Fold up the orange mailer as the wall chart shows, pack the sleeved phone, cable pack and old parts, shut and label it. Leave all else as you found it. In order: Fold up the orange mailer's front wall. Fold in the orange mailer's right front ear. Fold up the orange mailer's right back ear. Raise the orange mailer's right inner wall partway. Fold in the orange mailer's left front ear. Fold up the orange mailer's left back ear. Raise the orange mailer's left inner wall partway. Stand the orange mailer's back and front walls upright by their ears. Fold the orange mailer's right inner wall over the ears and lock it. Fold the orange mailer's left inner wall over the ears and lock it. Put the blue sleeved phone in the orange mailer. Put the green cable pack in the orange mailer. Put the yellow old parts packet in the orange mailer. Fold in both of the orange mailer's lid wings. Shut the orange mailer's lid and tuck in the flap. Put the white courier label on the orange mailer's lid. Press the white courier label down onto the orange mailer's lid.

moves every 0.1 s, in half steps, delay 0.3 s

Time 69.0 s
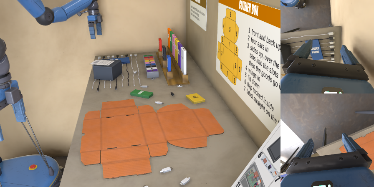C523 R401602435500600500524500597094e343558488 L424602715500600500524500597094e368558660

hold
B501499501
B505496502
B510492504
R502502498 B515488505
B519485507
B523481509
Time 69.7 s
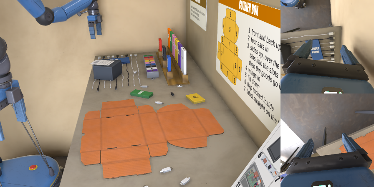C523 R402601435500600500524500597094e344558487 L424602715500600500524500597094e368558660

B527478511
B530476511
B532475512
B534473513
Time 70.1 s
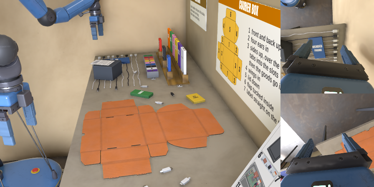C523 R413602428500600500521500598094e352558480 L428602708500600500522500598094e372558653

B536471514
B537471515
B537471515
B536471514
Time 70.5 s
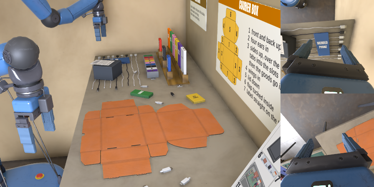C523 R430601418500600500518500598094e366558468 L434602698500600500518500598094e381558641

B535472513
B533473513
B531475512
B528478511
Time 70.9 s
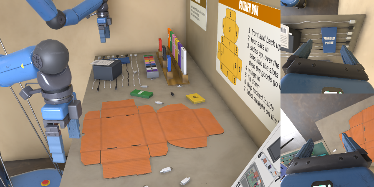C523 R450602407500600500513500599094e384558454 L442602687500600500514500599094e390558629

B524481510
L498500502 B520483508
B516487506
B512491505
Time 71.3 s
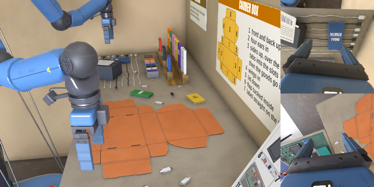C523 R466602399499600500510500600094e399558443 L448602679500600500510500599094e399558618

B507494503
hold
hold
hold
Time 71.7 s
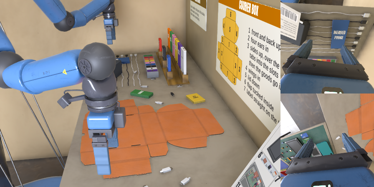C523 R475602396499600500508500600094e408558438 L451602675500600500508500600094e404558612

hold
hold
hold
R495504513500492500500 L504502482500504498500
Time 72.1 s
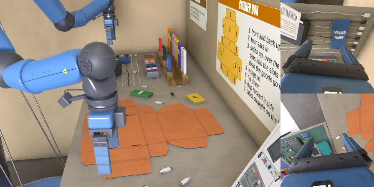C523 R474601396500600500508500600094e408558437 L451602675500600500508500600094e405558612

R487508533500480500494 L506504459498508498500
R476518563498462498500 L509510427496514496500
R466524586498446498489 L515512400493520493496
R459530602498438498500 L517514382491524491500
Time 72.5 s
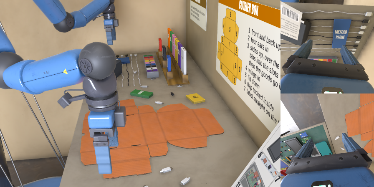C523 R474602397500600500503500600094e408559438 L452602672501600500510500599094e404559611

R458532606498434498495 L520514374491526491494
R458534608500432498500 L520516372491526493500
R458532610500432498495 L520516372489526493500
R458532610500434498500 L520516374489526491500
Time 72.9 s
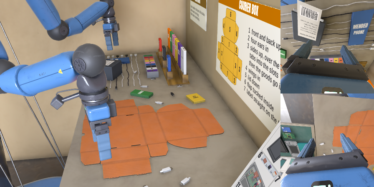C523 R466608417501600498463502593078e397566449 L455605650506600495526504597092e400565599

R458532610500434498494 L520516374491526491497
R458532608498432498500 L520516374491526491500
R458532608498432498495 L520516374489526491500
R458532610500434498500 L522516373489526491500
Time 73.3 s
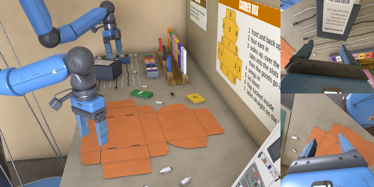C523 R457615441504600498422504563067e381572460 L460609622510599487544508589085e393570585

R460534606500436498500 L522516371491526491496
R468536585500448498500 L522516371491526491500
R477540560502464498500 L520516374489526491500
R491542531502482500500 L520516374489526491500
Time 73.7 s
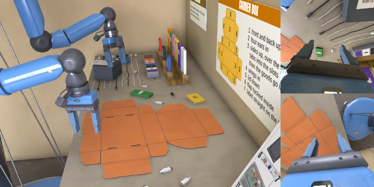C523 R447622465506600499401506516062e366573464 L465612594512597479562509578081e386572577

R497540510502494500497 L522516371489526491496
R502524500502500500497 L524516371491526491500
R500508498500500500497 L524516373491526491500
L522514373489524491500
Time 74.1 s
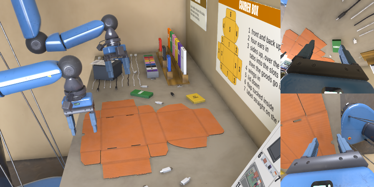C523 R443631476507600500401507493062e360573463 L469616566513594470577510564077e383573573

L522514371489524491497
L522516371491526491500
L522516371491526491500
L524514373489526491500
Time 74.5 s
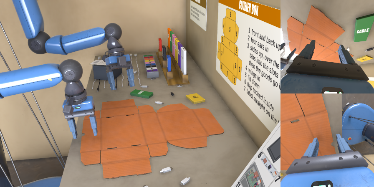C523 R443633476507600500401507492059e360573463 L473619539512591461588508547074e386572571

L524514371489526491496
L524516373491526491500
L521518384491524491500
L516532416493516493500
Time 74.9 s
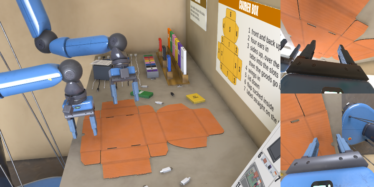C523 R443633476507600500401507492059e360573463 L478623511510588453596505528070e395571565

L510548455498508496500
L504548484
L504538498
L502520502
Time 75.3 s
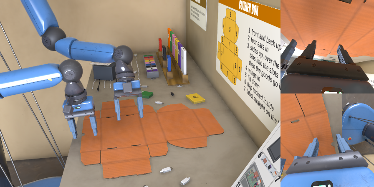C523 R443633475507600500401507492059e360573463 L482629489507585448599500513070e407566556

hold
L500506500500500500500
hold
R502502500 L498508500
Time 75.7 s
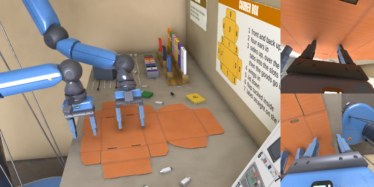C523 R443633476507600500401507492059e360573463 L482635488507585447599500513070e410564554

R502518500 L496512500
R508534499 L492518499
R522526500502502500500 L488524497
R536508503 L484530497
R538506502
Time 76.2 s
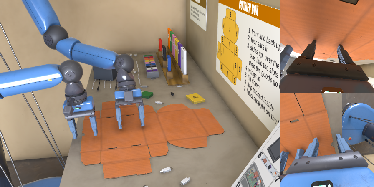C523 R443634476507600500401507492059e360573463 L482635488507585447599500513070e409564554

R528504501504498498500 L488530497
R524498502516500495500
R522494502530500495500
R522492500532500495500
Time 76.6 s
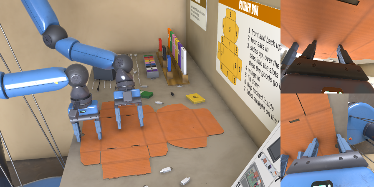C523 R446637476504600500400504493061e366573464 L482635488508584446599499513068e409564554

R522494500526500494500 L490530497
R520494502522500494500
R520492502521498492500
R522488502516492482500
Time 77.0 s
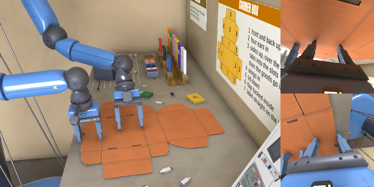C523 R447636476503599517400505492061e366573464 L481635488508584447599499513069e409565554

R520486504511486471500
R520482502507488463500
R520476502506496461500
R520474500504500461500
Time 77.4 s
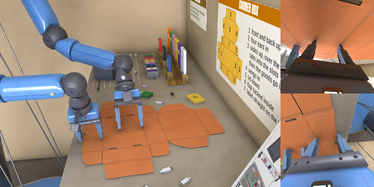C523 R448635477506595531401510489061e365573464 L481635488508584447599500513069e409565554

R518474500501502466500
R510478499496506478500
R514476499489510487500
R524476500482514498500
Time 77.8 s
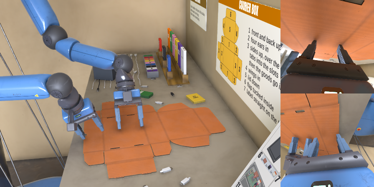C523 R450631477528589535407535485059e355572465 L481635488507584447599500513069e409565554

R534478501474514506500
R546482502471514511500
R555488503473512515500
R559498505482506518500
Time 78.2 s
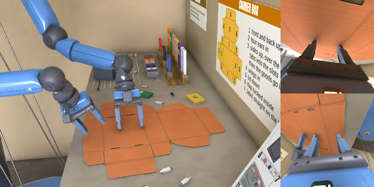C523 R453625477539588525411543488059e350572465 L481635488507584447599499513069e409565554

R559508505492502517500
R551518503497500512500
R540522502499500508500
R524516502
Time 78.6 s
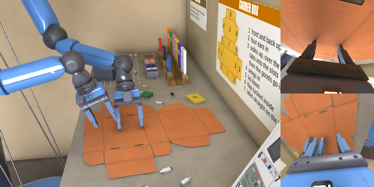C523 R463623479532595505406532488059e366573464 L481635488507584447599500513069e409565554

R510506499
hold
hold
hold
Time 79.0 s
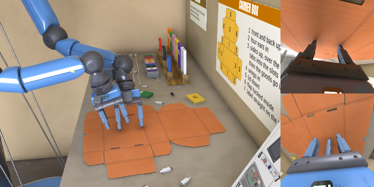C523 R472626480525597503404526488059e378572466 L481635488507584447599500513069e409565554

hold
R504504498
hold
R504504498
hold
